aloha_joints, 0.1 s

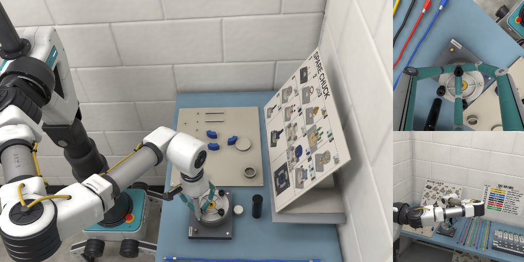R joints 108 64 -119 124 88 -75 -39, 482 -304 87, 0 0 -100, -12 99 0, 14, tips 0 -13 198, 12 6 199, -12 7 199. Torso joints 411. Base. Camera 591 -821 1073, -10 64 -76, 99 5 -9
[1.885, 1.124, -2.079, 2.160, 1.544, -1.303, -0.687, 0.08, 0.000, -0.013, 0.198, 0.012, 0.006, 0.199, -0.012, 0.007, 0.199, 0.411, 0.000, 0.000, 0.000]

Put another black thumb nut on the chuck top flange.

[1.877, 1.126, -2.075, 2.159, 1.538, -1.302, -0.094, 0.00, 0.000, -0.001, 0.194, -0.006, -0.004, 0.191, 0.006, -0.005, 0.191, 0.412, 0.000, 0.000, 0.000]
